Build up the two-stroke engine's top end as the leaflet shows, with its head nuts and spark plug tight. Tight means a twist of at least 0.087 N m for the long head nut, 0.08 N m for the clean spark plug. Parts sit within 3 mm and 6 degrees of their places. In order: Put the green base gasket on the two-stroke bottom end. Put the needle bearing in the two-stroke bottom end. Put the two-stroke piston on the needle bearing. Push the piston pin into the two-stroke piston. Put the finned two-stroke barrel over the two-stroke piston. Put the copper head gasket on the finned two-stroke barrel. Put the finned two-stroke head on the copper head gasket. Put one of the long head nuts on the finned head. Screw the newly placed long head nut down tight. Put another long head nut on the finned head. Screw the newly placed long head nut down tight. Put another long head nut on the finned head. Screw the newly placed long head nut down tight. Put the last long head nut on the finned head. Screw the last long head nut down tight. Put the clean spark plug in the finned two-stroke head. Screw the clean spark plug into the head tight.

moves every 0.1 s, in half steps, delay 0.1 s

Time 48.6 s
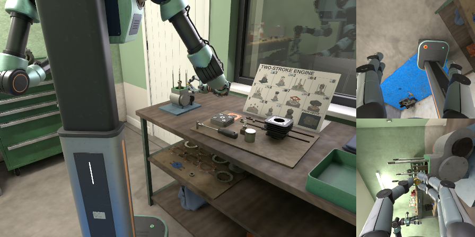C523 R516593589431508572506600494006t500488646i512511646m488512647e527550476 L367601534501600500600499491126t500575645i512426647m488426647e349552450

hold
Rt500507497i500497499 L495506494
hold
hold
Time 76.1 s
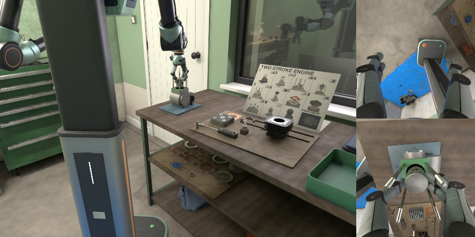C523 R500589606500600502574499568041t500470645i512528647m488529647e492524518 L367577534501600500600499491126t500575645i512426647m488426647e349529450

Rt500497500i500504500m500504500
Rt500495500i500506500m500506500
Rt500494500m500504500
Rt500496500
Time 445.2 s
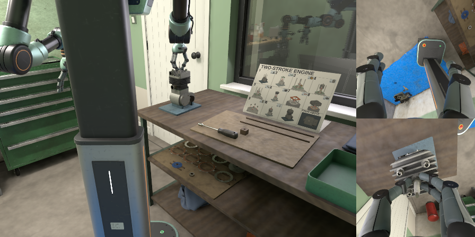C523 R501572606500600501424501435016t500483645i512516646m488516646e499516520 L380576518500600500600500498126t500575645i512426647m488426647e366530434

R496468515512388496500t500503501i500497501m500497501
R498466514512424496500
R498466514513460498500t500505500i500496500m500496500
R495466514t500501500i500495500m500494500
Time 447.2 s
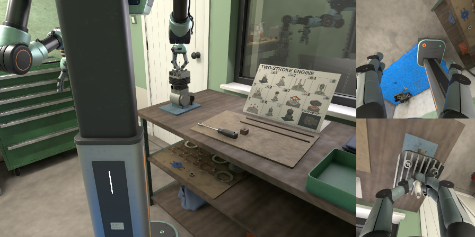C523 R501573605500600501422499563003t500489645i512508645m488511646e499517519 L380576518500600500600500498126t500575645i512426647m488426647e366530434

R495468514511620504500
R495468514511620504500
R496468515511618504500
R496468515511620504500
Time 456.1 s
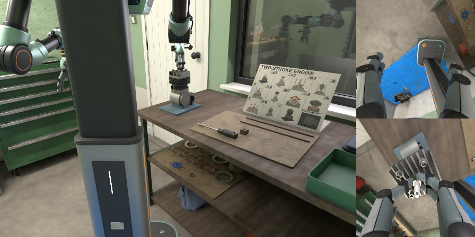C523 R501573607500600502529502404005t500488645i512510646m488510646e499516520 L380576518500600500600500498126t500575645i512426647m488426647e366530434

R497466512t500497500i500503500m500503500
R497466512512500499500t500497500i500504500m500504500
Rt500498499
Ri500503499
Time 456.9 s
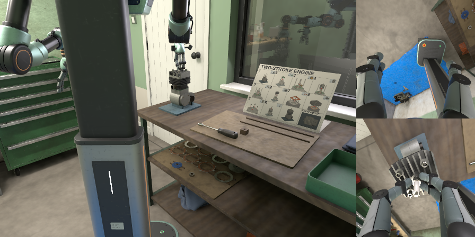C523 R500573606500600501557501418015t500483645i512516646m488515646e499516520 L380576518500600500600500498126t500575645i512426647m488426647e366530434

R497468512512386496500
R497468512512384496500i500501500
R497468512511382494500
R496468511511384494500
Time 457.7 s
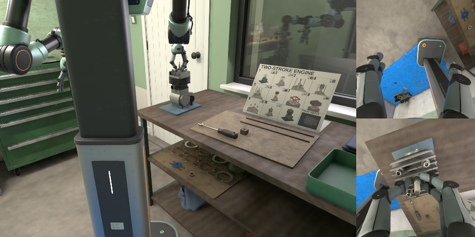C523 R500573606500600501575499566018t500482645i512517646m488517647e499517519 L380576518500600500600500498126t500575645i512426647m488426647e366530434

R500468513511386494500
R498468514512386496500
R500468513512386496500
R500470513511384494500
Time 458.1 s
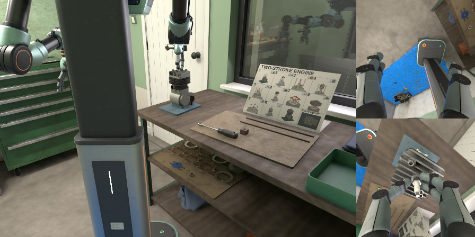C523 R501573606500600502512498599018t500482645i512517646m488517647e499517519 L380576518500600500600500498126t500575645i512426647m488426647e366530434

R500470513511384494500
R499468516511384494500
R499468516511384494500
R499466516512382496500
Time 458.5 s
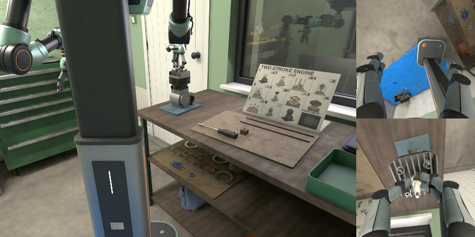C523 R501573606500600501427499568018t500482645i512517646m488517647e499517519 L380576518500600500600500498126t500575645i512426647m488426647e366530434

R498466514510386497500
R498468514511384494500
R496468515511384494500
R496466515512384496500
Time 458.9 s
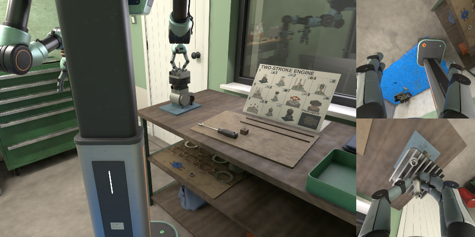C523 R501573606500600501400500492018t500482645i512517646m488517647e499517519 L380576518500600500600500498126t500575645i512426647m488426647e366530434

R498466517512384496500
R498468517512386496500
R496466515512386496500
R496466515514386495500t500501500i500499500m500497499
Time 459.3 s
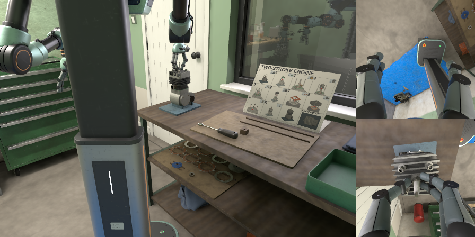C523 R501573606499600501439500420018t500482645i512517646m488517647e499516520 L380576518500600500600500498126t500575645i512426647m488426647e366530434

R496466515514416495500t500505500i500496500m500494499
R495466514512462496500m500494500
R497466512512492499500t500505500i500496500
Rt500499500i500496500m500501500
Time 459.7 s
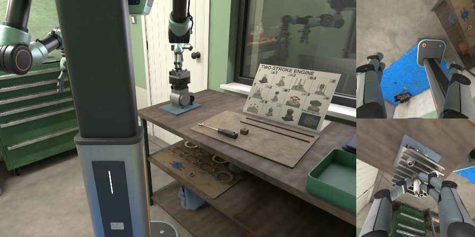C523 R501572607500600502473502404011t500485646i512514646m488512647e499516520 L380576518500600500600500498126t500575645i512426647m488426647e366530434

R498468514i500496500
Rt500510496i500495498m500492497
Rt500521490i500488494m500484493
Rt500521490i500488494m500484494
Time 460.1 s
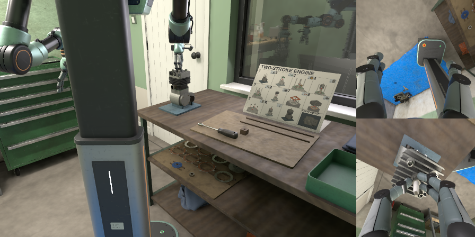C523 R501573607500600502473501404008t500486645i512511646m488511646e499516520 L380576518500600500600500498126t500575645i512426647m488426647e366530434

Rt500522489i500485493m500483493
Rt500522489
Ri500484493m500482492
hold
Rt500523488i500483492
Rm500481491
Rt500524487i500482492
R497464512m500480491
Rt500525486i500481491m500480490
hold
Rt500526485m500479489
Ri500480490
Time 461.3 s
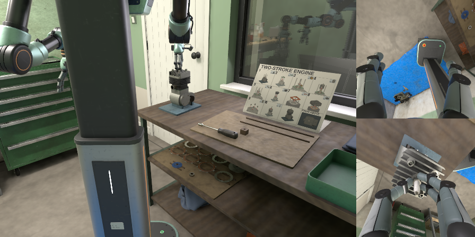C523 R501573607500600502473501404006t500487645i512511646m488510646e499516520 L380576518500600500600500498126t500575645i512426647m488426647e366530434

R498464511510514500500t500527485i500479490m500478489
R498464511511556502500t500528484i500479489
R498466511512594503500t500529483i500478489m500477488
R498466511512612503500m500476488
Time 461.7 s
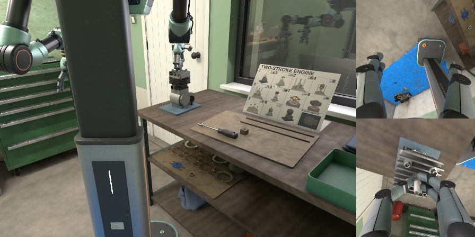C523 R501573607500600502441501419006t500488645i512511646m488510646e499516520 L380576518500600500600500498126t500575645i512426647m488426647e366530434

R499466508511618504500
R497466510511616504500
R497466510511616504500
R496466508511616504500
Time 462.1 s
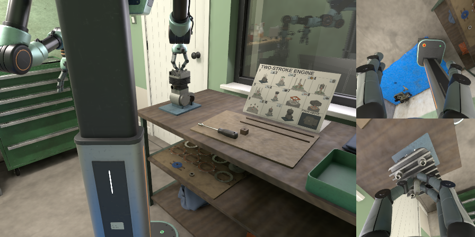C523 R501573606500600502400500492006t500487645i512511646m488510646e499517519 L380576518500600500600500498126t500575645i512426647m488426647e366530434

R496466508511616504500
R494466509511616504500
R494468509511618504500
R494468509511618504500
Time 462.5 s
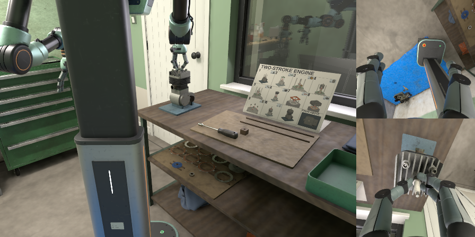C523 R501573606500600502428499570006t500488645i512511646m488510646e499517519 L380576518500600500600500498126t500575645i512426647m488426647e366530434

R494468509511618504500
R493468510509616506500
R494468512509616506500
R494468512510616503500
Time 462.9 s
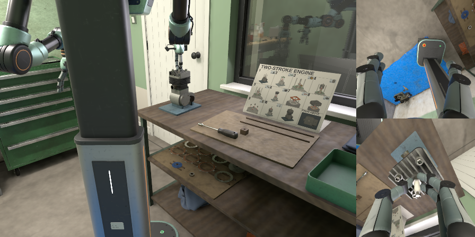C523 R501573605500600501505499600006t500488645i512511646m488510646e499517519 L380576518500600500600500498126t500575645i512426647m488426647e366530434

R494466512510616503500
R495466514511618504500
R495466514511608504500
R496466515512592503500i500477488m500479488
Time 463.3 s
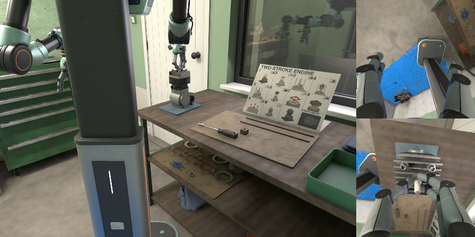C523 R500573605500600501577500564003t500489644i512510646m488507645e498517519 L380576518500600500600500498126t500575645i512426647m488426647e366530434

R496466515511572502500t500524487i500480490m500482491
R498466514511562502500t500521489i500484492m500484492
R498466514511554502500t500524487i500483491m500481490
R498466514511540502500t500527484i500481489m500478487
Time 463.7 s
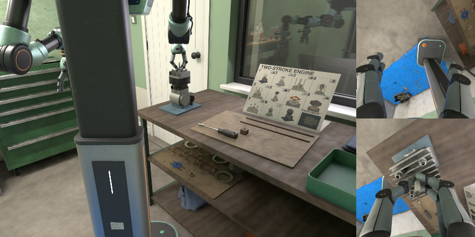C523 R500573606500600501598500522002t500489644i512508645m488509646e498517519 L380576518500600500600500498126t500575645i512426647m488426647e366530434

R497468512512490499500m500477487 L491504494
hold
hold
Ri500480489
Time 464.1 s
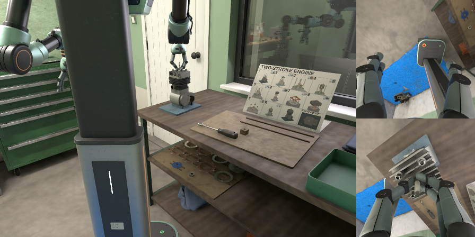C523 R500573606500600501597500525002t500490644i512509645m488508645e498517519 L380576518500600500600500498126t500575645i512426647m488426647e366530434

hold
R498466511510504500500
R498466514510518500500
R499464516510528500500
R498464514510522500500
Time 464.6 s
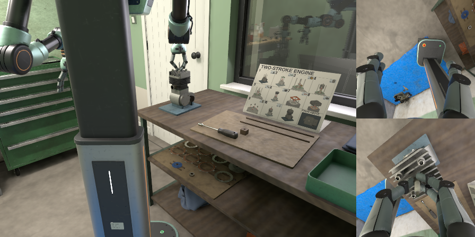C523 R500573606500600501599500517002t500490644i512508645m488509646e498516520 L380576518500600500600500498126t500575645i512426647m488426647e366530434

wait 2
Rt500525485i500483490
Rt500513494i500491496m500488495
Rt500499500i500501500m500500501
Rt500498500i500502500m500501500
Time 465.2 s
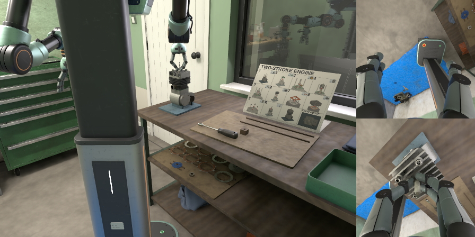C523 R500573606500600500599500511002t500489644i512508645m488509646e498516520 L380576518500600500600500498126t500575645i512426647m488426647e366530434

Rt500498500i500503500m500502500
Rt500497499i500503499m500503499
Rt500494500i500507500m500507500
Ri500509501m500508500
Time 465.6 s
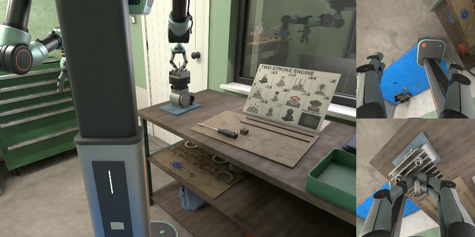C523 R500572606500600500599500510012t500484644i512513645m488514646e498516520 L380576518500600500600500498126t500575645i512426647m488426647e366530434

Rt500496501i500509501m500507500
Ri500505501m500503500
Ri500501500
Ri500499500m500499500
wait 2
R498444511t500494500i500505500m500506500
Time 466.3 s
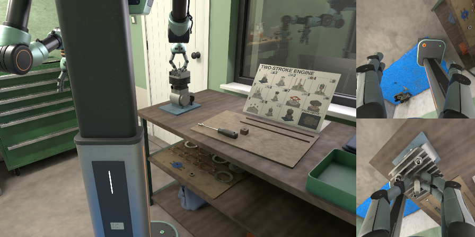C523 R500573606500600500599500510022t500480645i512519646m488519646e498516520 L380576518500600500600500498126t500575645i512426647m488426647e366530434

R499420508t500491500i500509500m500509500
R500400503t500492500
R501394492
R510422470514500499500
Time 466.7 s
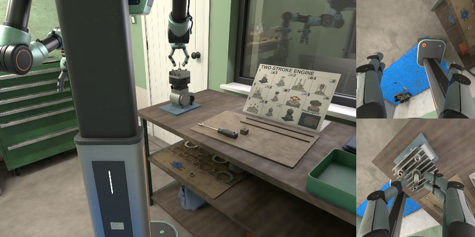C523 R500561605500600501599500510038t500472645i512527646m488527646e498517519 L380576518500600500600500498126t500575645i512426647m488426647e366530434

R520458450519500498500
R524478442522500499500
R522482446522498499500
R516488455516498498500
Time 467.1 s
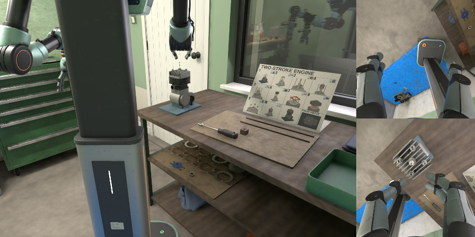C523 R505553595500599514600498510040t500471645i512528646m488528646e502527506 L380576518500600500600500498126t500575645i512426647m488426647e366530434

R507496467509500498500 L490504497
R503500480504500499500
R498502491
hold
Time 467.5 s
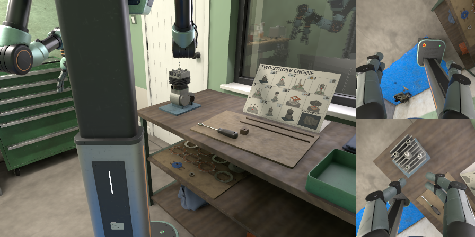C523 R508551590501598521599497510040t500471645i512528646m488528646e504530501 L380576518500600500600500498126t500575645i512426647m488426647e367530434

hold
R496500495
hold
hold
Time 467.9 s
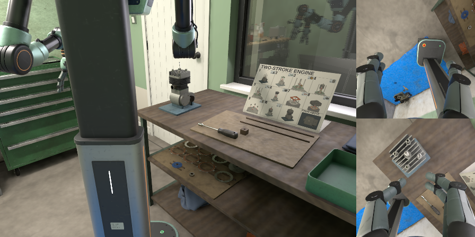C523 R508551590501598521599497510040t500471645i512528646m488528646e504530501 L380576518500600500600500498126t500575645i512426647m488426647e367530434

hold
hold
hold
hold
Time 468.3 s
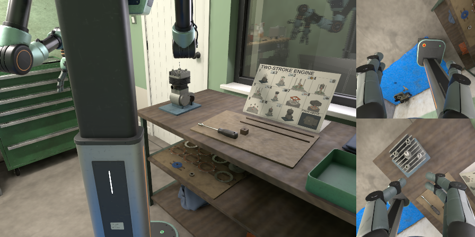C523 R508551590501598521599497510040t500471645i512528646m488528646e504530501 L380576518500600500600500498126t500575645i512426647m488426647e367530434

done
